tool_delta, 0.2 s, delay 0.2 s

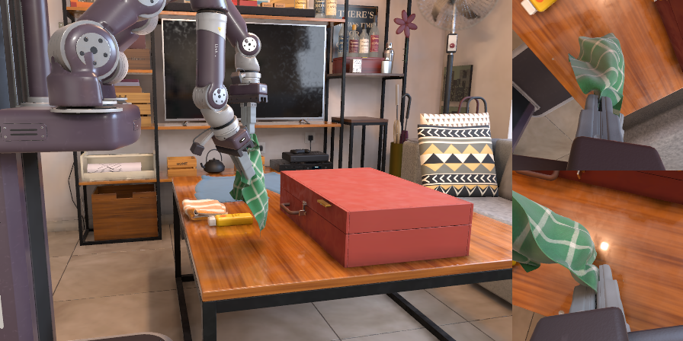R -22 206 1087, 38 86 33, 63 2 -77, 6. L -20 105 1192, 1 100 -9, 87 -5 -50, 2. Base. Camera 423, 0 18 98, 100 0 0

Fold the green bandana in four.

R503527476495469507496 L499491512493492492499 B500500500
